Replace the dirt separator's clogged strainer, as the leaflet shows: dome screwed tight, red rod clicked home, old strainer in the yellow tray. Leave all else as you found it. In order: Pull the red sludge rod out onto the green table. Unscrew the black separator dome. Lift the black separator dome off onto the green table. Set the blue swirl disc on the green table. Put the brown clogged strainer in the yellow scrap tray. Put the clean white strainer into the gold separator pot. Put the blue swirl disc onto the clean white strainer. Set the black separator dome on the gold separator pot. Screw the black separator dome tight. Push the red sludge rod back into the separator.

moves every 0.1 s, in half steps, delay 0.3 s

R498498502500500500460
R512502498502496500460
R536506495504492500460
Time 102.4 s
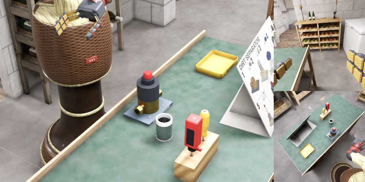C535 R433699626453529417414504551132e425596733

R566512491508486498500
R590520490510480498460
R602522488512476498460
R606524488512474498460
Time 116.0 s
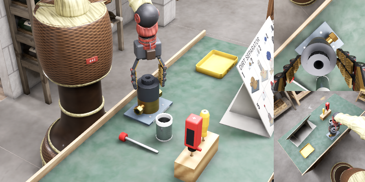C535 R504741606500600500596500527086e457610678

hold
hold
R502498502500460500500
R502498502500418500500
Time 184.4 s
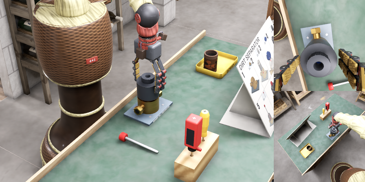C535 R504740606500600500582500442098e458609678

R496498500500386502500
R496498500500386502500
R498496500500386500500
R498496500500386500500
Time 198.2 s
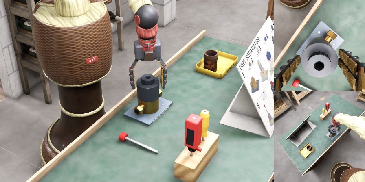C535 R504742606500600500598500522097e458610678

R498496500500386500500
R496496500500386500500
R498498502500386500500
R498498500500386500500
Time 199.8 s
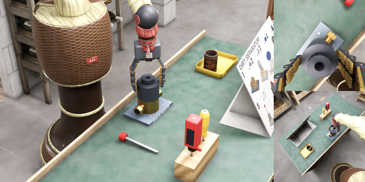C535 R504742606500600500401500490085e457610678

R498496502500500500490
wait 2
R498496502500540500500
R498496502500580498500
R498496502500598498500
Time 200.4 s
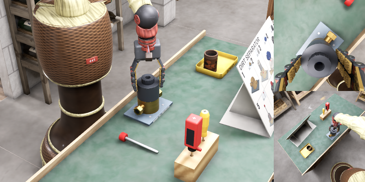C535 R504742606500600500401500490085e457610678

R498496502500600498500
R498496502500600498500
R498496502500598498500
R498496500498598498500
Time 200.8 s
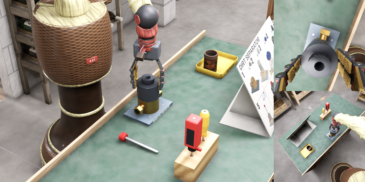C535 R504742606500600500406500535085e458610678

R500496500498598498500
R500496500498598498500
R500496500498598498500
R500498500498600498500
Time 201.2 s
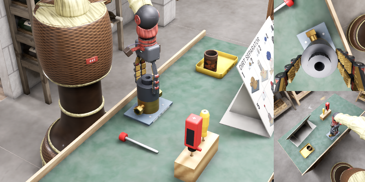C535 R504742606499600500454499589085e458611678

R500498500496598498500
R500496500496588498500
R500496498496576498500
R500496498496572500500
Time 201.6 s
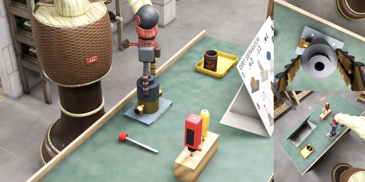C535 R504742606499600501524499597085e458611678

R500496498498568500500
R500496498498544500500
hold
hold
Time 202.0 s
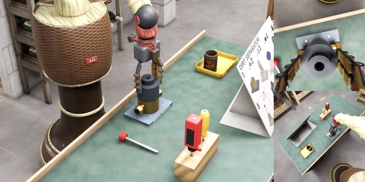C535 R504742607500600501574499567085e458611678

hold
R498496502498508500514
hold
hold
hold
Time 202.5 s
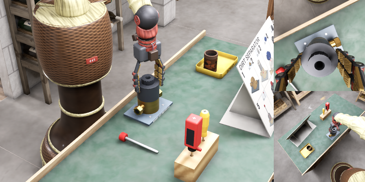C535 R504742606500600501584500554084e458611678

hold
hold
hold
hold
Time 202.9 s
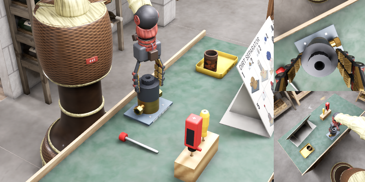C535 R504742606500600500584500554086e457611678

R496486500500500500507
R496464500
R496438500
R494422498
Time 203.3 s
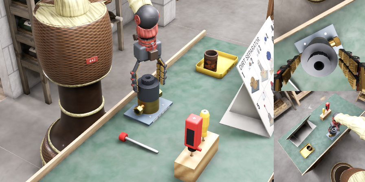C535 R504742606500600500586500552099e458611678

R482424486498496498460
R465438463494490494460
R449456443490484490460
R438468429486482486500
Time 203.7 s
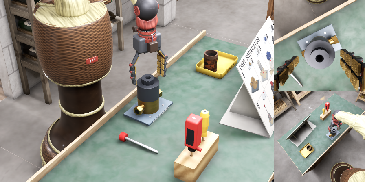C535 R504731606500600500586500552105e455606681

R434488427484480484460
R436512429482476484460
R441540437482476486465
R451562445482478486500
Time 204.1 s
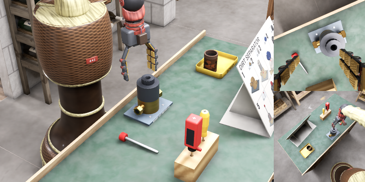C535 R495722595508600494580498560099e447602682

R457578453484480486500
R461582457484480486500
R463582459484480486500e475554443
R463582463484480486500
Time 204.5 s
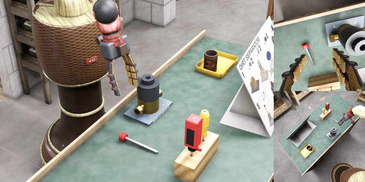C535 R483729581521597485568497573064e439605675

R467572467486484488500
R475556475490488490500
R486530486492492494500
hold
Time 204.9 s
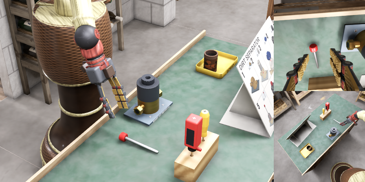C535 R475746571533592479556498583056e433615665

R502498504
hold
hold
hold
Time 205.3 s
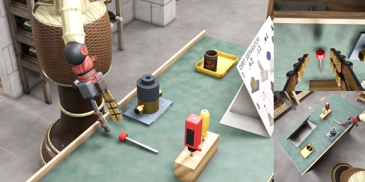C535 R471755567539589477551500586056e430623661

hold
R504498504
hold
hold
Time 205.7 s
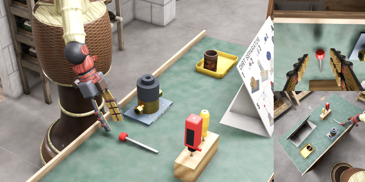C535 R471755567539589476551500586056e430623661

hold
R510512502500502498500
R518530498498504498486
R522540494
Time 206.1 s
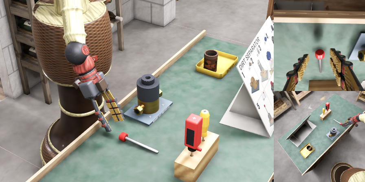C535 R472755567539589476551500586056e430623661

R520536490
R514528494
R510520498
R504506500
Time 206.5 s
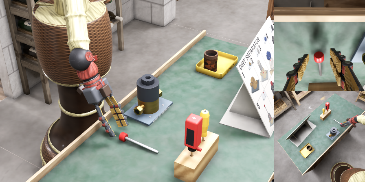C535 R475762566539589475553500585056e432627659

R502500502
hold
R500498502500500500474
hold
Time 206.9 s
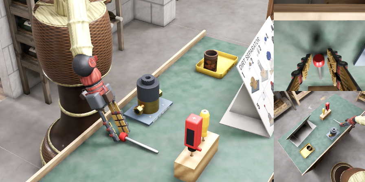C535 R477766565539588475553500585042e433631657

hold
hold
hold
hold
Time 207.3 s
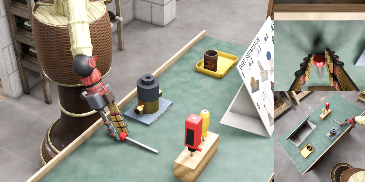C535 R477766565539589475553500585031e433632656

hold
hold
hold
R500494504
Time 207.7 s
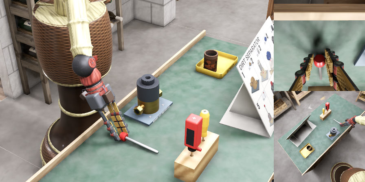C535 R477766565539589475553500585030e433632656

hold
hold
R500494502
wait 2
R500470504
R502446506498498502500
R504430510494492508500
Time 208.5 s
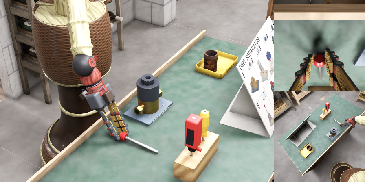C535 R477766565539589475553500585030e433631657

R508436516492484516500
R512442518490478520500
R512450520487476524500
R512452522487474524500
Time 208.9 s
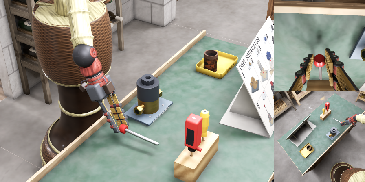C535 R477756566537589474549504587030e433625660

R511452524487474526500
R514450522485474526500
R514450522485474524500
R511452524487474524500
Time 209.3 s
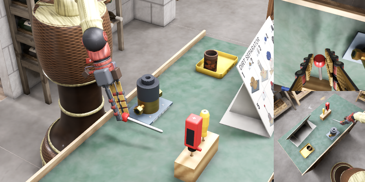C535 R479746570527592472531519593030e437616667

R512450522487474524500
R512450520487474526500
R512450522487474526500
R512452522485474524500
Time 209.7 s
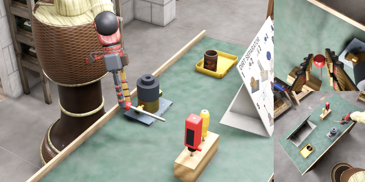C535 R482737575516593467508532594030e441608674

R512452522485474524500
R510452522487474524500
R510450520487474524500
R512452522487474524500
